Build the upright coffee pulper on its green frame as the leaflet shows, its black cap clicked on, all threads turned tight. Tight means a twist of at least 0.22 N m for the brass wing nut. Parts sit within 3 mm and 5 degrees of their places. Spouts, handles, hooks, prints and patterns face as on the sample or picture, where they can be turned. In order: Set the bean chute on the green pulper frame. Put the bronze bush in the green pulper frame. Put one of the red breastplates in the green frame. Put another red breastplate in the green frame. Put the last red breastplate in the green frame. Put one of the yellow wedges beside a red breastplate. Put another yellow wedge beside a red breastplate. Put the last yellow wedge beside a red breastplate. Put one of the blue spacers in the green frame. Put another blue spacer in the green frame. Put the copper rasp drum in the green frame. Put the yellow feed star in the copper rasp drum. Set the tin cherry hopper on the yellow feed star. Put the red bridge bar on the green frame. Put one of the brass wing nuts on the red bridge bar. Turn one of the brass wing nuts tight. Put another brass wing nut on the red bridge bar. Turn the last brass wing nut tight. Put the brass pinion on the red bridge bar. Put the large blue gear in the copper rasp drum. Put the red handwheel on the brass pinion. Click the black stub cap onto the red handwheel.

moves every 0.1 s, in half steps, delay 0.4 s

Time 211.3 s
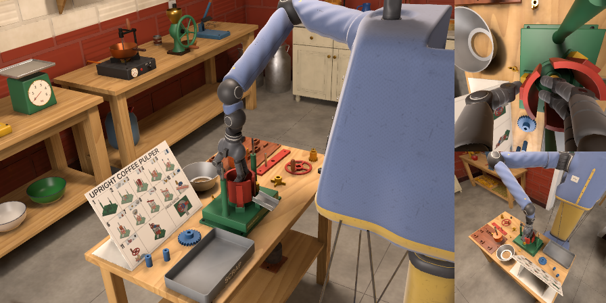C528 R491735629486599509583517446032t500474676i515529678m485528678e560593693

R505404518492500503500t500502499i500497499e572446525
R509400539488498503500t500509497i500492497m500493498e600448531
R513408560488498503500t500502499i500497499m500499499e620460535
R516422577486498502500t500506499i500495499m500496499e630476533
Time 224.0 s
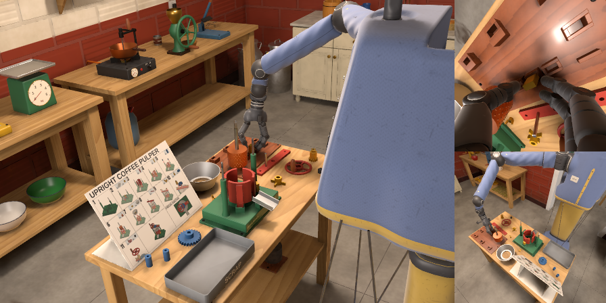C528 R515753728483597480591523535038t500469677i515529678m485529678e614607706

R499498497504494500500
hold
hold
hold
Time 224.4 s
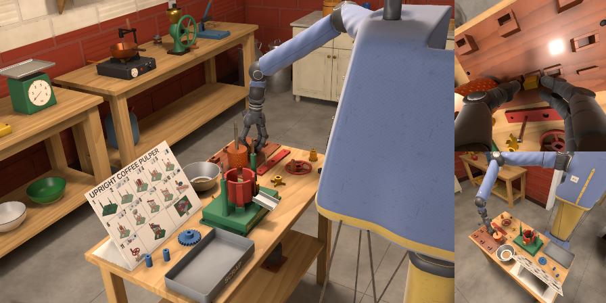C528 R516754727487599489580517557038t500469677i515529678m485529678e613607706

Rt500508500i500491500m500492500
R503496499t500512500i500488500m500488500
R502496501502502501500t500512500i500488500m500488500
Rt500501500i500499500m500499500
R499496497t500500499i500499499m500501499
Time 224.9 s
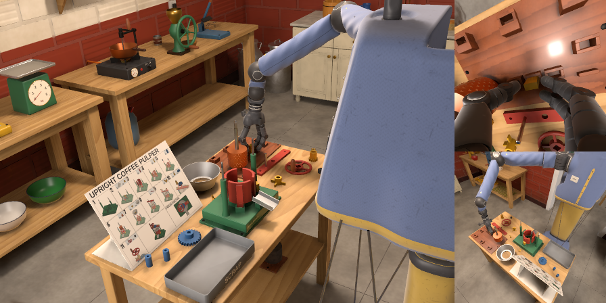C528 R515754727488599490580516558038t500469677i515529678m485529678e613607706

Rt500500498i500499498
Rt500505498i500495498m500497499
Rt500503500i500496499m500497500
hold
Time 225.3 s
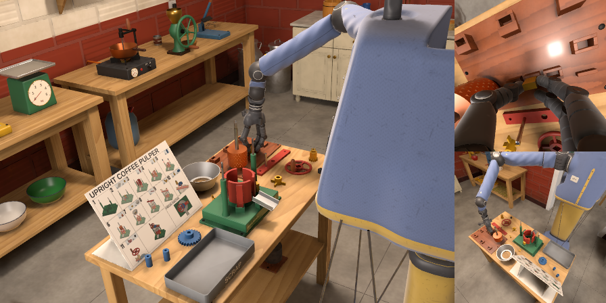C528 R516754728487599490580516558018t500479677i515521679m485519678e613607706

Ri500496499
Ri500495499
R501492498t500502499
R501488498
